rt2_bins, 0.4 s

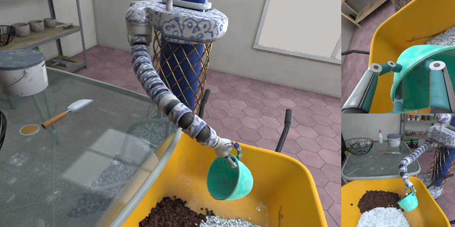R 491 679 700, -41 70 -59, 63 -24 -74, 35, tips 0 3 134, 29 24 146, -32 20 146. Camera 1351 781 1474, -72 -40 -57, -53 85 7

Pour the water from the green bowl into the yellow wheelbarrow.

0 140 132 138 137 134 118 180 128 128 128 128 128 128 128 128 128
